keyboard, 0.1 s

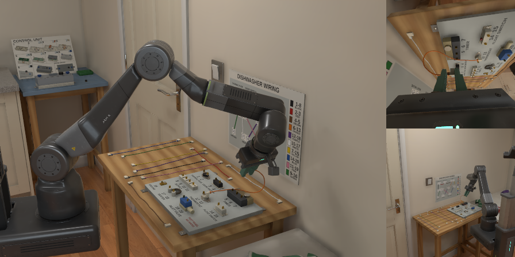R 160 597 1262, -22 82 53, -91 3 -42, 17. Base. Camera 723, 0 34 94, 100 1 0

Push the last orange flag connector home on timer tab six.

> a5 f13 w1 i2 q1 j1 x17
